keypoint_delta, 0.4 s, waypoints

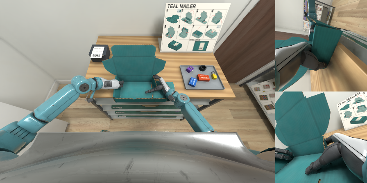R 68 530 340, -93 33 18, 10 -24 97, 96, tips 23 -13 123, 21 103 125, 4 106 125. L -130 524 332, 9 81 58, -100 10 1, 17, tips 15 -36 125, 21 -69 125, 3 -67 128. Base. Head 0 62. Camera 549, 0 88 47, 100 0 0

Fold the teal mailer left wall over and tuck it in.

R499511496502503504498498494t474492493i501504499m500500500 L518502501479495500446506500t504467484i499518494m501520492
